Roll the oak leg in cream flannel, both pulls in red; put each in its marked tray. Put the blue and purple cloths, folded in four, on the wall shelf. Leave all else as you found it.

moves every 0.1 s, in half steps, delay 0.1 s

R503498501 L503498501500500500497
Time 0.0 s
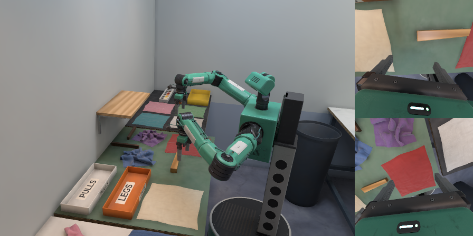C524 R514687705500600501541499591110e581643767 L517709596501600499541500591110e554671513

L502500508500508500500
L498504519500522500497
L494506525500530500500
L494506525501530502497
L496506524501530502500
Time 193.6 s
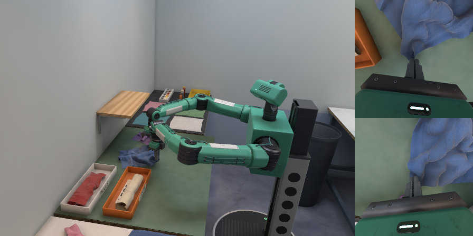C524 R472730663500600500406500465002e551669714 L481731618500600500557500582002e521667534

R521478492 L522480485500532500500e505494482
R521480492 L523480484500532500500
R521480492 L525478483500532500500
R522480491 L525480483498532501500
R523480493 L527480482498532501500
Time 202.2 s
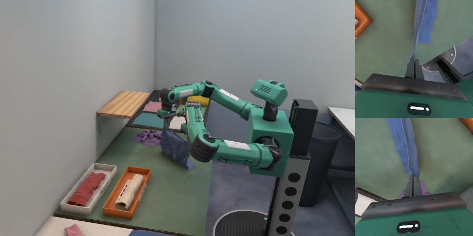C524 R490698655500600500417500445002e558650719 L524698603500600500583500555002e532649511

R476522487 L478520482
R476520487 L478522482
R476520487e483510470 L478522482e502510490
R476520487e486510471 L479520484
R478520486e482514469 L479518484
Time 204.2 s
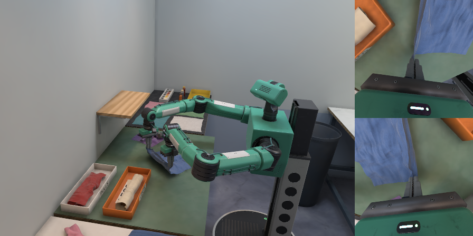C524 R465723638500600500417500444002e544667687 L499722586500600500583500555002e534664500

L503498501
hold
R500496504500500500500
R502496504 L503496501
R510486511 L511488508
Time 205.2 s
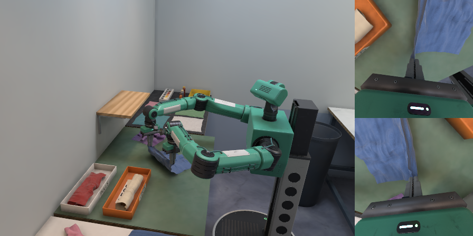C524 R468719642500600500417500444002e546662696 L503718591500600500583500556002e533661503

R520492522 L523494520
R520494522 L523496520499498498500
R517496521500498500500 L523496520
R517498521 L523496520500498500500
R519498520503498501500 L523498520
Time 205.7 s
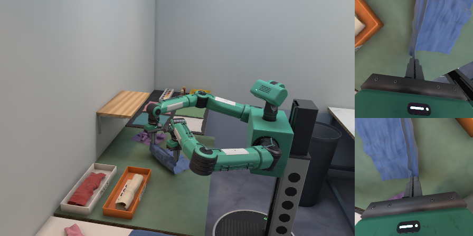C524 R473718647500600499418500442002e548661704 L509717596500600500582500557002e532660506

R519496520 L523498520498498501500
R519496520501498502500 L523498520
R518496522 L523496520500498500500
R518498522500498500500 L524500522
R520502522e508498521 L526504521500498500500
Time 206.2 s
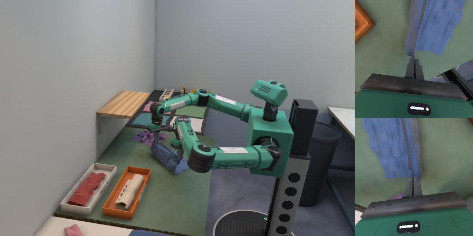C524 R478718652500600500419500441002e551661711 L514717601499600500581500559002e530659510

R521506521e509500522 L526508521
R522508522501498502500e511502526 L526510521499498498500
R520514523e510504524 L527514523
R520516523500498500500 L527518523500498500500
R520516522 L525518519
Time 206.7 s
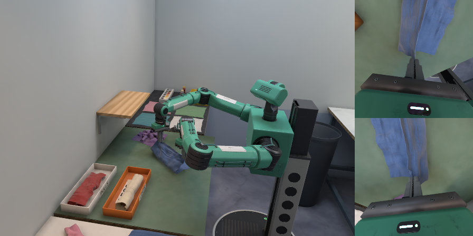C524 R484721657500600500420500440002e555661719 L521720607500600500580500560002e527660515

R519516520 L525518519e491502522
R518516518503498501500 L522518518499498498500e491502522
R518516518 L522516518
R517516516501498502500 L523518515500498500500
R517516516 L521518516
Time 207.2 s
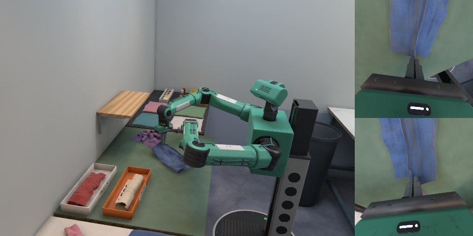C524 R489727662500600500421500438002e557663725 L527726613500600500579500562002e525661521

R517518516500498500500 L521520516500498500500
R516518514 L520520514
R513518513 L519520511500498500500
R512518510501498502500 L516520510
R509520509 L515522508
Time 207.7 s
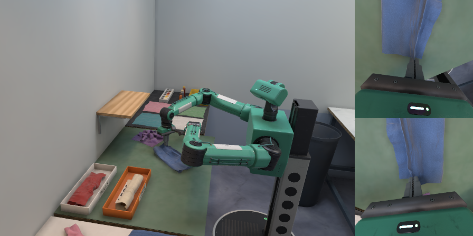C524 R493732665500600499422500437002e560666730 L531732616500600500578500563002e523664525

R509520509 L512522507500498500500
R509520509 L512520505
R505516506 L511518504
R504510503 L508512503
R501502502
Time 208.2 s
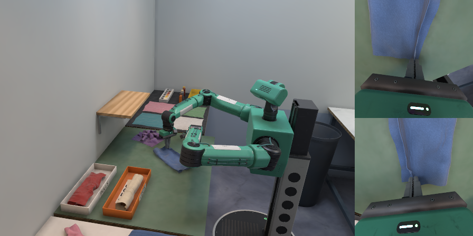C524 R495738666500600499422500437002e560669732 L534737618500600501577500563002e522666528

hold
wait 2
R502502504 L501504497497502499500
R502506504502502499500e498498496 L501510497497504499500
R502510504502504499500 L502512499500504500500
R502508504501504502500 L504512498500504500500
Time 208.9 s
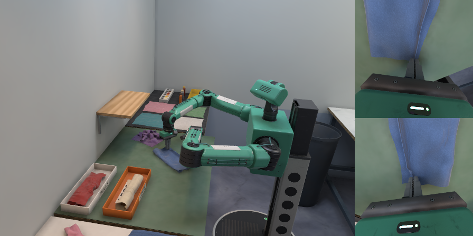C524 R495739667501600500422500438002e560668731 L534739618500600500579500562002e522668528

R504510503501504502500 L503510496500504500500
R502508504501504502500 L504510498500504500500e500500504
R502504504 Le500498504
hold
R499500503 L501500497
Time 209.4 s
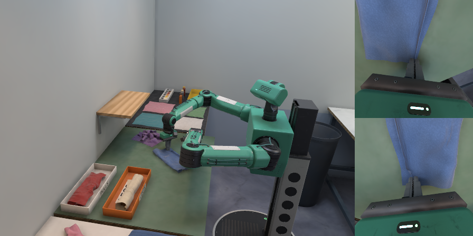C524 R496742667500600500420500440002e561670732 L534742618500600500580500560002e522668528

hold
R499498503502502499510 L502500499498500501510
R502498504500502500506 L504500500498500501506
R504498503 L505500502
R505498502 L505500502
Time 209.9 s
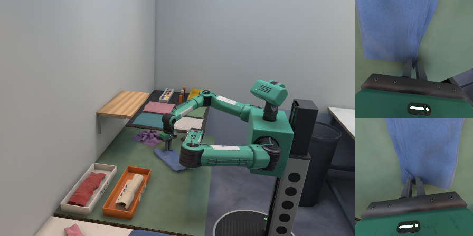C524 R496742668500600499420500441005e561670733 L534742618499600500580501560006e521668529

R505498502503500501510 L505500502500500500509
R506498504 L505500502
R506498504500500500507 L505500502500500500504
R506498504 L506500504
R505498502500500500505 L506500504499500498505
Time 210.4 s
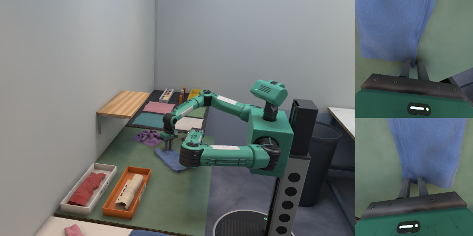C524 R497742669500600500420500441020e562670734 L535742619499600500580501560019e521668530

R505498502 L505500502
R505496502 L505498502
R507488501 L508490503
R507478501 L508480503
R506474504 L505474502
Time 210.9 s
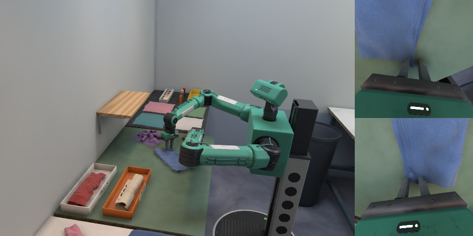C524 R498740669500600500420500441025e563668735 L536741620500600499580500560024e521667531

R506472504500500500504 L504474503503500501504
R504470500e501484497 L502472499
R501468497e500482496 L498466496500500500503
R500464496e500484496 L496464496
R500464496500500500506 L496466497500500500504
